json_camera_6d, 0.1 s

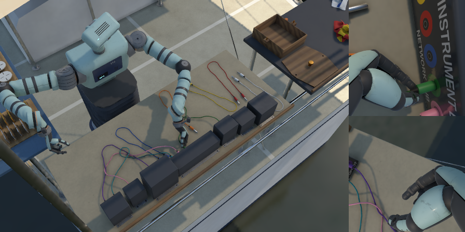R -528 157 1595, 88 29 37, -42 85 31, 18, tips 13 18 105, 13 61 105, 5 37 62. L 50 164 1782, -6 97 -22, -41 -22 -89, 0, tips 11 -30 105, 14 -48 105, 6 -37 56. Base. Camera 1628, -3 -54 -84
{"right": {"position": [-0.528, 0.157, 1.595], "rotation": [0.223, 0.428, -0.876, -0.416, 0.855, 0.312], "gripper": 0.018, "thumb": [0.013, 0.018, 0.105], "index": [0.013, 0.061, 0.105], "middle": [0.005, 0.037, 0.062]}, "left": {"position": [0.050, 0.164, 1.782], "rotation": [0.911, -0.036, -0.411, -0.408, -0.220, -0.886], "gripper": 0.000, "thumb": [0.011, -0.030, 0.105], "index": [0.014, -0.048, 0.105], "middle": [0.006, -0.037, 0.056]}, "base": [0.000, 0.000, 0.000]}

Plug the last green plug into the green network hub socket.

{"right": {"position": [-0.528, 0.157, 1.595], "rotation": [0.223, 0.426, -0.877, -0.415, 0.855, 0.310], "gripper": 0.018, "thumb": [0.013, 0.018, 0.105], "index": [0.013, 0.061, 0.105], "middle": [0.005, 0.037, 0.063]}, "left": {"position": [0.050, 0.163, 1.782], "rotation": [0.910, -0.039, -0.412, -0.410, -0.223, -0.884], "gripper": 0.019, "thumb": [0.013, -0.017, 0.105], "index": [0.012, -0.062, 0.105], "middle": [0.006, -0.036, 0.060]}, "base": [0.000, 0.000, 0.000]}
